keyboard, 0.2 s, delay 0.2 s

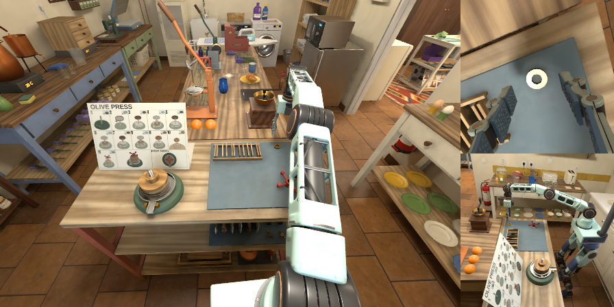R 252 559 728, -1 100 0, 100 1 -8, 60. Base. Camera 658, 0 70 72, 100 0 0

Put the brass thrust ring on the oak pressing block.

> a3 f23 s6 x3
